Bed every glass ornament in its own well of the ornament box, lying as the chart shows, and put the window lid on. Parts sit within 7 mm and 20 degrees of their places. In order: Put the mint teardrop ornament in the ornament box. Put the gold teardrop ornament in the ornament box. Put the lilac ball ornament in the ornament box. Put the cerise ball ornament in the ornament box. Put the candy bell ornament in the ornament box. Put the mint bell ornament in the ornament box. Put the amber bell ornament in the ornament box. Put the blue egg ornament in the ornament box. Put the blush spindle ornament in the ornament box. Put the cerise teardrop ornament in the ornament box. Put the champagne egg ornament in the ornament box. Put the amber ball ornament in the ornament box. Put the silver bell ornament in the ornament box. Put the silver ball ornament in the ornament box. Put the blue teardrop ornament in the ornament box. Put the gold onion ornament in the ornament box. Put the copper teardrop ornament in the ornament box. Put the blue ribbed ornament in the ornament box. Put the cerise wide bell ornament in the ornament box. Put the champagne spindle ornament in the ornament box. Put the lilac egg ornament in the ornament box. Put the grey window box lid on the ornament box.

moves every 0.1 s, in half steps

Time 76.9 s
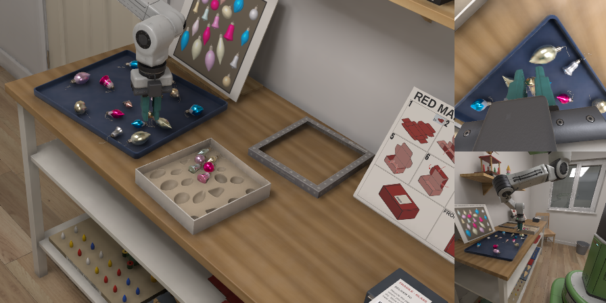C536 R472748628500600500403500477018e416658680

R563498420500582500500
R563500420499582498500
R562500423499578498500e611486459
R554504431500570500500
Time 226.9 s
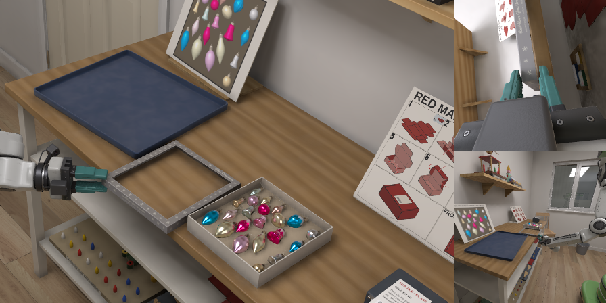C536 R449765584600500501500600500029e333707558

hold
R500500500500500500496
hold
R500502500500500500496
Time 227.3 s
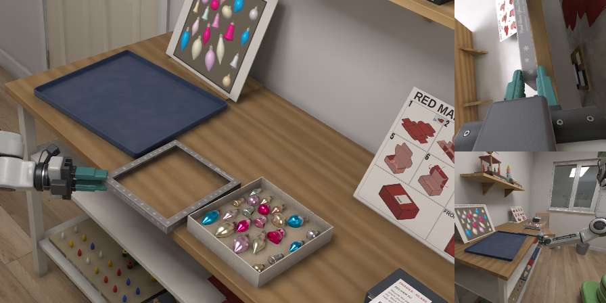C536 R449765584600500501500600500022e333707558

hold
R500502500498500501496
hold
R500502500501500502505
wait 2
R500494500
R500484500
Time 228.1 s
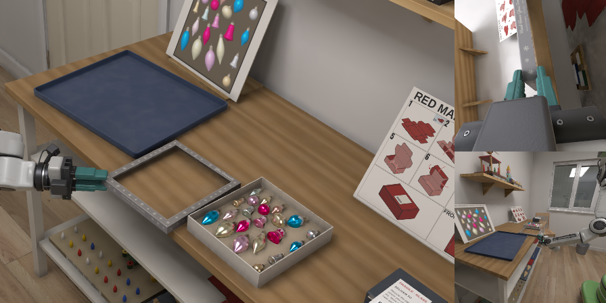C536 R449764584600500502500600500022e333707559

R500464500
R500448500
R500432500499500498500
R503420497
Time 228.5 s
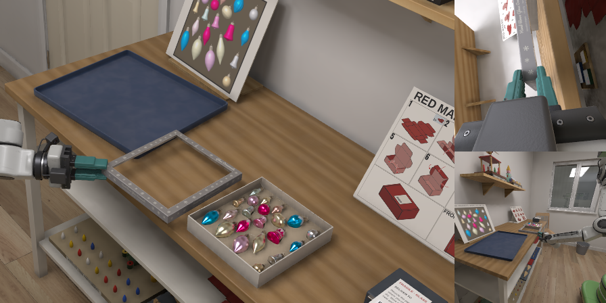C536 R449755584600501502499600500022e326703562

R514422490
R526430482
R546444471499502498500
R560456461
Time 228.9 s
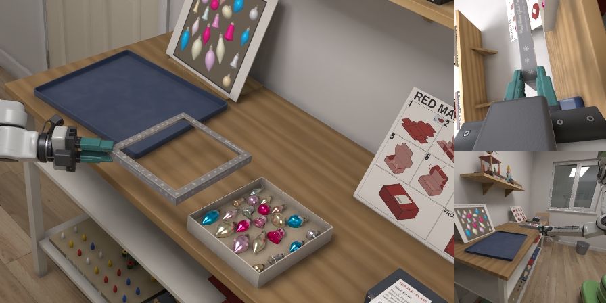C536 R455740581600501501499600500022e323699567

R573472451499502498500
R581484447500504500500
R584494445
R584498445501502502500
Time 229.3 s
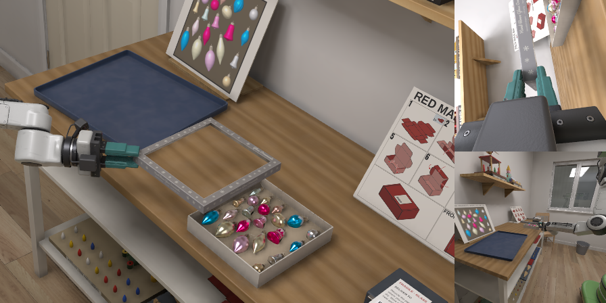C536 R471736570600501499499600500022e334703567

R584500445501502502500
R584502445501502504500
R579502447500502506500
R572502453500502508500
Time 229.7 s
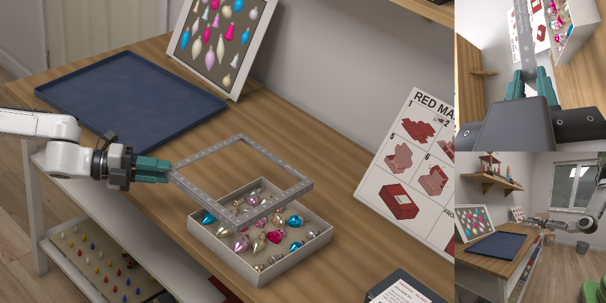C536 R489736558600504497496600500022e350707565

R562502460500502508500
R553502467500502508500
R543502474500502508500
R532502481
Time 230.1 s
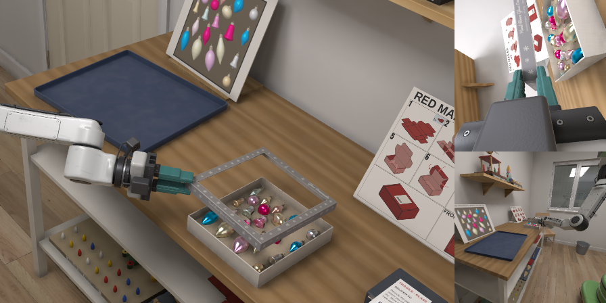C536 R500737551599510496490599500022e362706567

R521500486501500504500
R512500490
R505498496
hold
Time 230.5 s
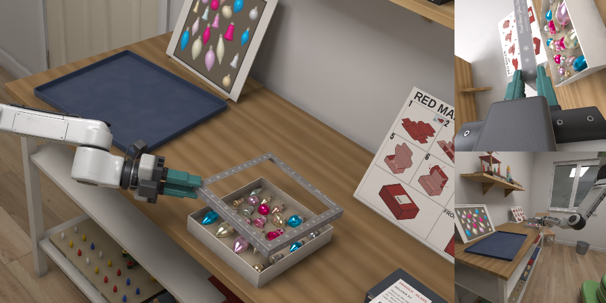C536 R504737549599512496488599501022e366706567

hold
R500508500501500502500
R500518500499500504500
R500530500499500504500
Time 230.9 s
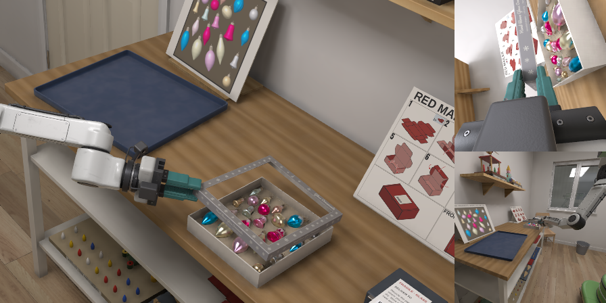C536 R504740549599514496486599501022e366705567

R498536501
R496534499
R492522500
R488512501
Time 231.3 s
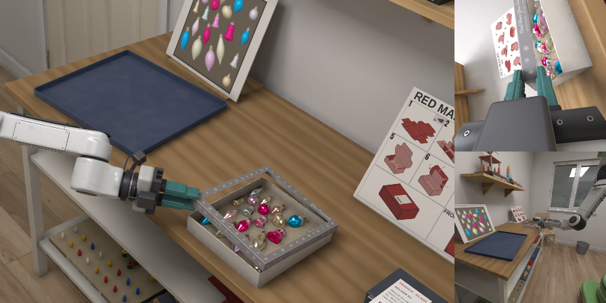C536 R503746549599515496485599500022e366707564

R484508500
R487510499501500498500
R494514500501498496500
R498516501
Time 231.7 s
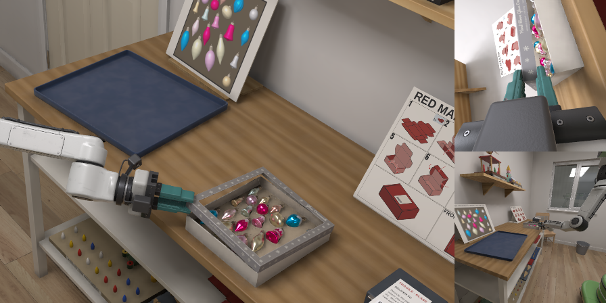C536 R500748549599512496488599501022e364709561

R496514501499500498500
hold
hold
R500500500
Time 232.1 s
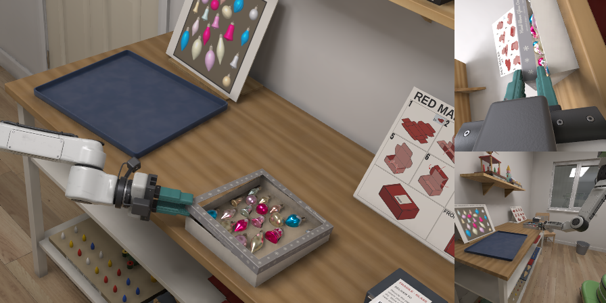C536 R500750549599512496488599500022e364710559

hold
hold
R500500500500500500510
R500500500500500500505
hold
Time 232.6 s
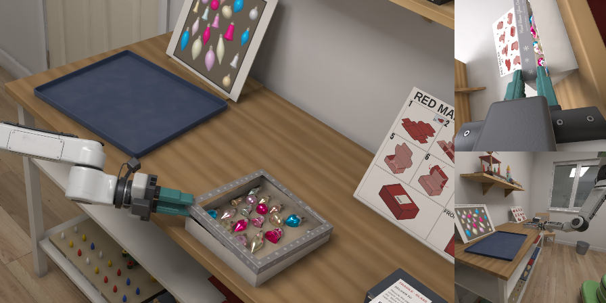C536 R500750549599511496489599500022e364710559

R500498500
hold
hold
R498498501
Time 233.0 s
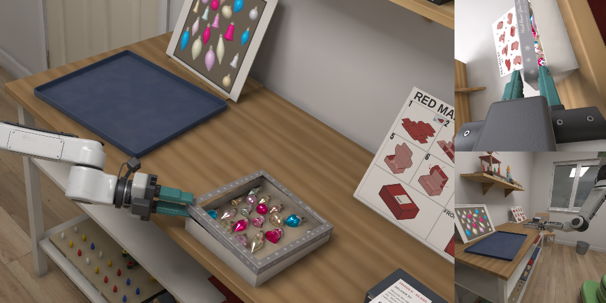C536 R500750549599512496488599500027e364710559

R492498500
R490498501
R489498499
R494500500501500502512
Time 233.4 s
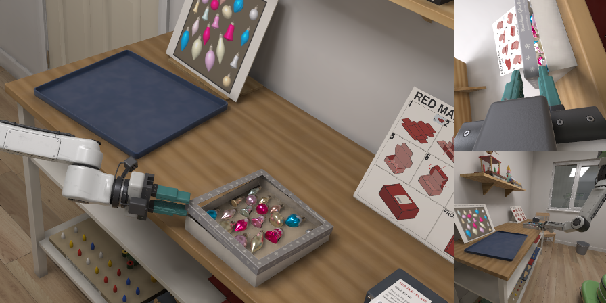C536 R498750549599512496488599500027e362710559

R498504499501500504500
R502510499500500508500
R502514499500500515500
R502518499501500518500
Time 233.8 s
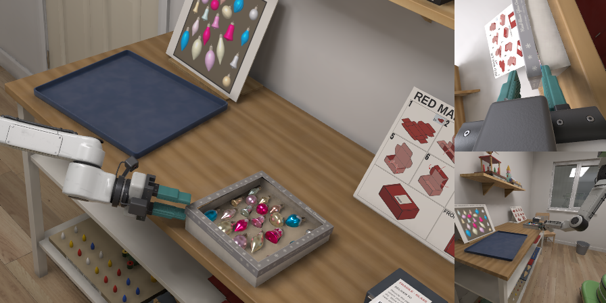C536 R498752549598519496481598501039e363708563

R504522499501500518500
R504522499501500518500
R502520501500500516500
R502516501501500512500
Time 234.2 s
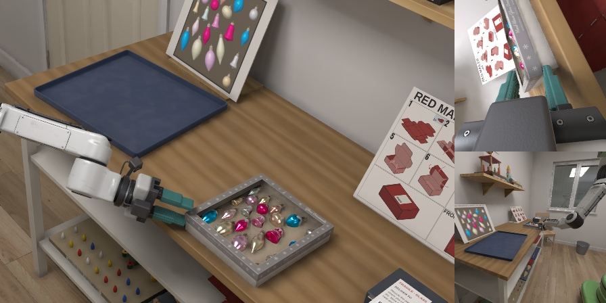C536 R499757549595531496469595501039e368703570

R502512499500500508500
hold
R499502498499500502500
hold
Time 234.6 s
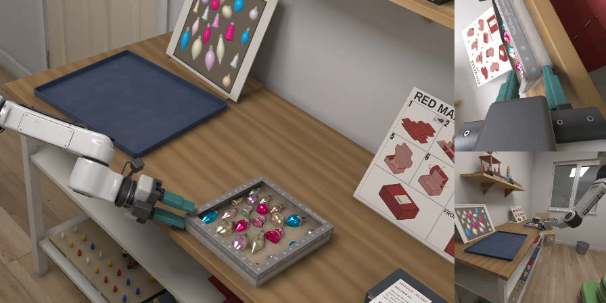C536 R499758549594534496466594501039e370702572

hold
hold
R488494501
R473488501
R461472502
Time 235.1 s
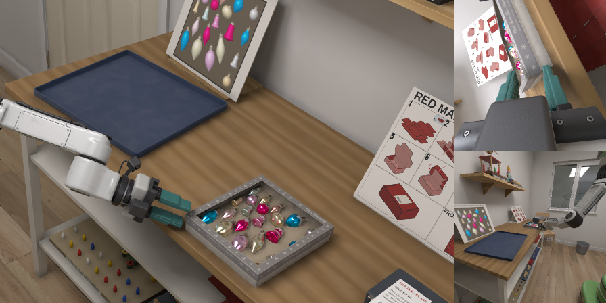C536 R496757549594534496466594501039e367702573

R455456502500500500540
R451440501500500500540
R452430501500502500540
R456430500500502500540
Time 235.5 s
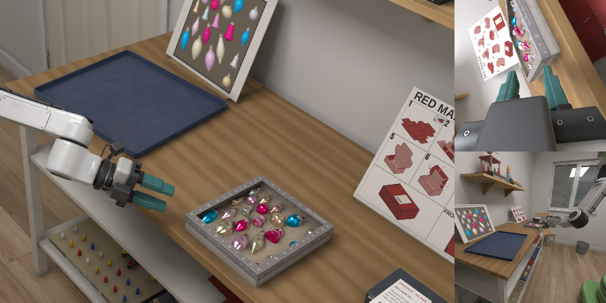C536 R487745550594534496466594501041e356698580

R463438502500500500539
R475454501
R485472500
R494486500
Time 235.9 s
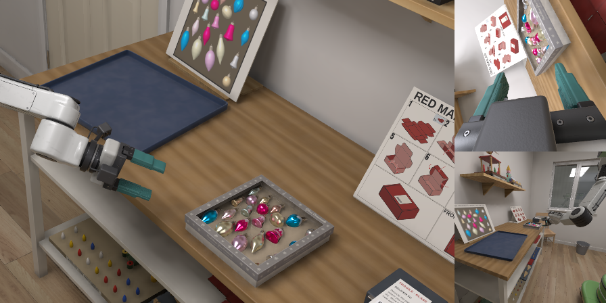C536 R481735550594535496465594501077e351693584

hold
hold
hold
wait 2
R501502498500496506514
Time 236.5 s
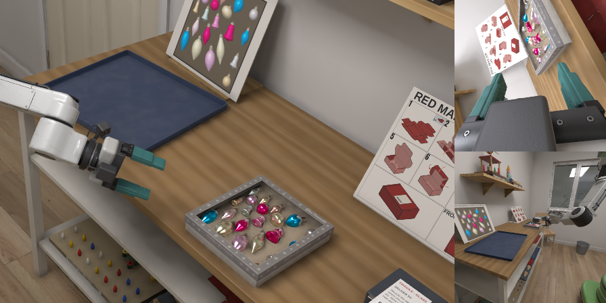C536 R480735550594535496465594501080e350693585

R507508494500490516500
R513514488500480531500
R516520483498472544500e568522477
R515524479494468552500e585528462
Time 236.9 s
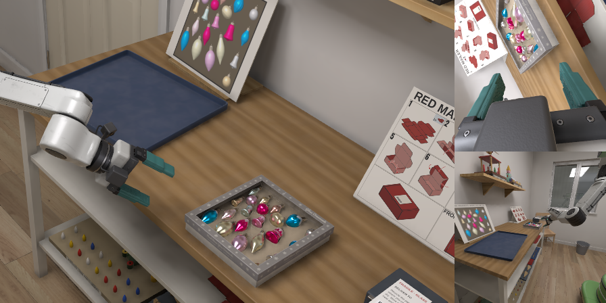C536 R483738547582557510444582493090e360695583

R514526475490466553500e597526454
R514526475488464553500e605516450
R511524474486464554500e611506451
R509522473481464553500e610492457
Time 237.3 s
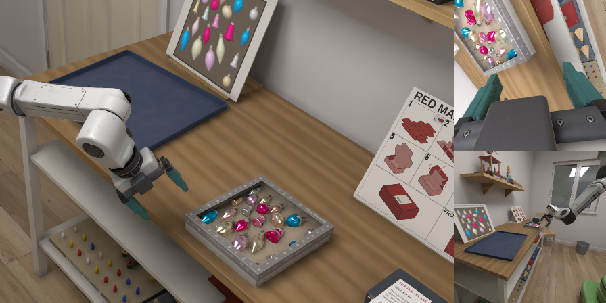C536 R486744542550584519421553469094e381698573

R510522470478464550500e607480460
R512518470475466546500
R512516468473468545500
R510512470473470539500
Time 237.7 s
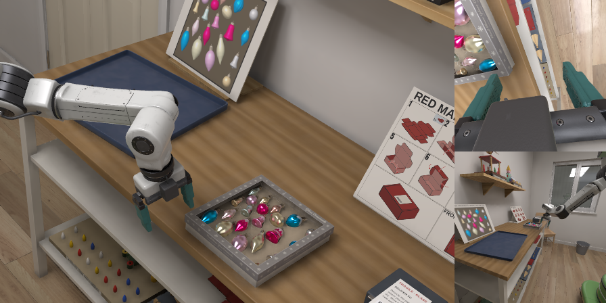C536 R488748535514598510420517442094e402693564

R509510473477476529500
R507506481483484519500
R505504488489490511500
hold
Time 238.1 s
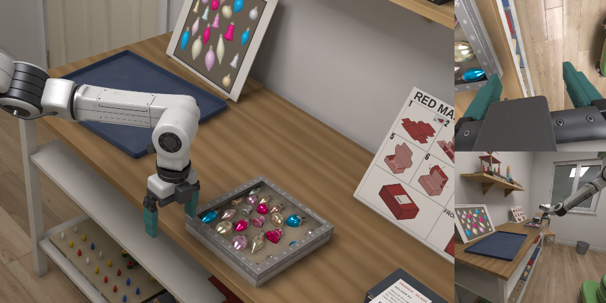C536 R490749532500600500426500433094e411689560

hold
hold
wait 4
R499500502
hold
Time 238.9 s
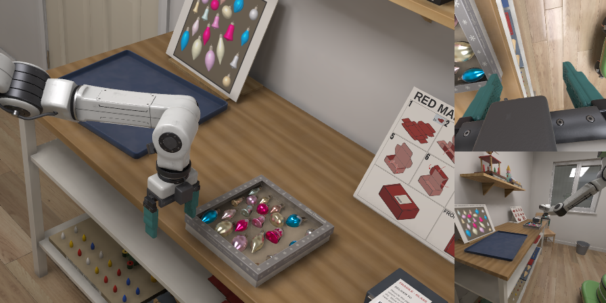C536 R490749532500600500426500433094e411689560

hold
hold
B501499500
B505494500
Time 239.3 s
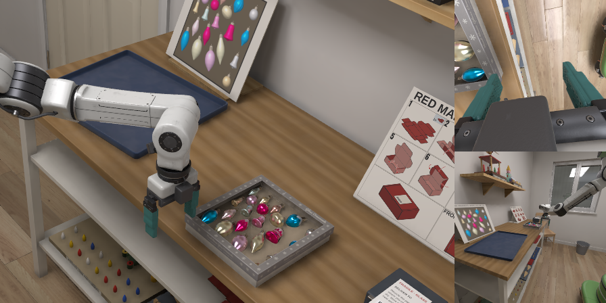C536 R490749532500600500426500433094e411690560

B511488500
B517481500
B522476500
B526471500
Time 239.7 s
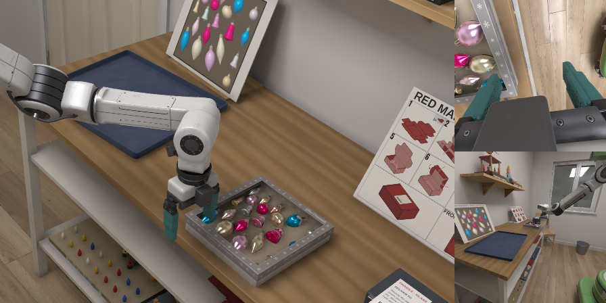C536 R502749531500600500426500433094e421690559

B530467500
B533463500
B535461500
B537460500
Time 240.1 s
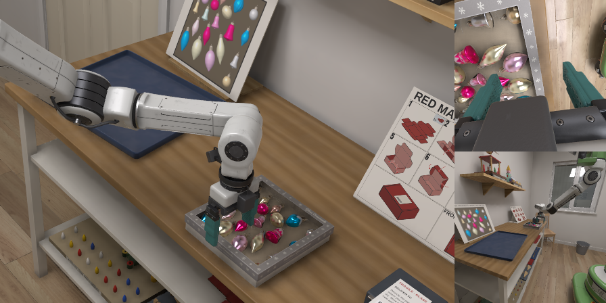C536 R524749528500600500426500433094e442690556

B537460500
B536460500
B534462500
B531465500
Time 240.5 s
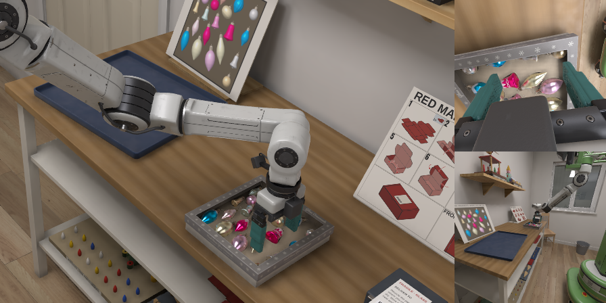C536 R547749526500600500426500433094e465690554

B527470500
B523474501
B519480500
B513486500
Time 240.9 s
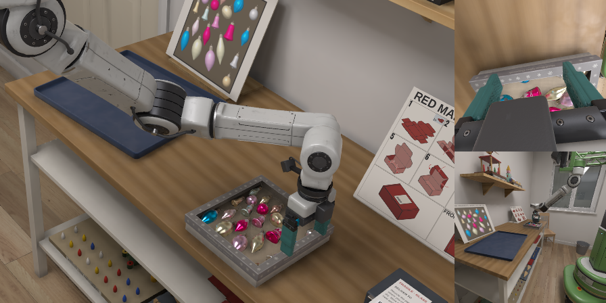C536 R561749524500600500426500433094e481690552

B507492500
hold
hold
hold
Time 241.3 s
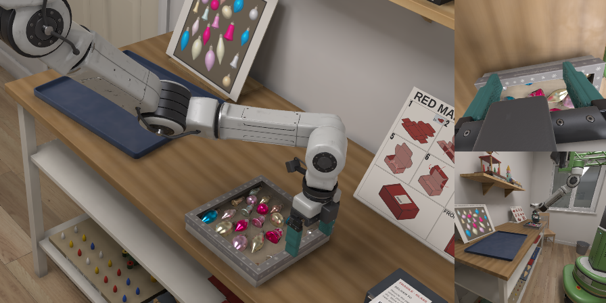C536 R562749524500600500426500433094e483690552

hold
R498514492
R494532485
R494552487
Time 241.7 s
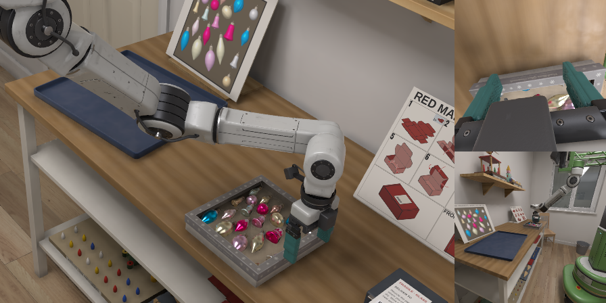C536 R561754522500600500426500433094e483691551

R497562497
R498556501
R495540504
R494518508
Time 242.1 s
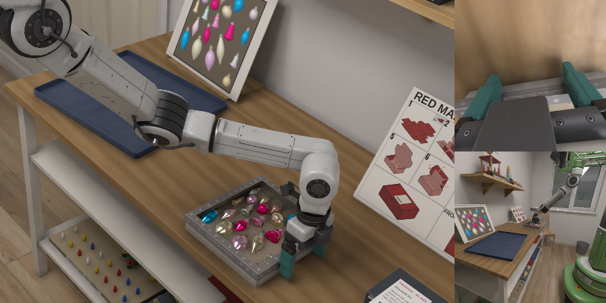C536 R560764523500600500426500433094e482693548

R493506510
R491500511
R485500514
R477498523
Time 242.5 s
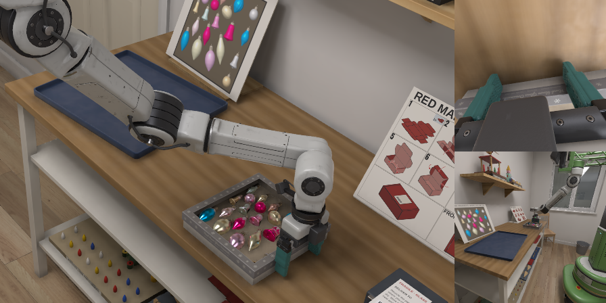C536 R558764526500600500426500433094e479694549

R471498531
R468500534
R468500534
R466500536
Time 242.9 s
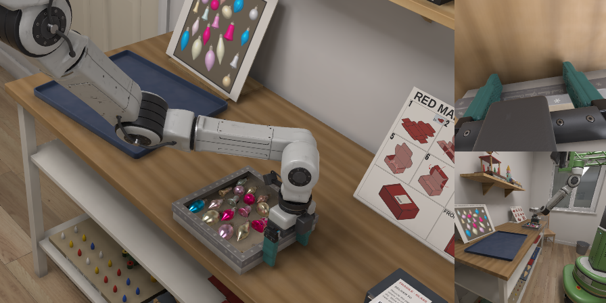C536 R552764533501600500426500433094e472697553

R466500536
R466500536
R466500536e466508518
R466500534
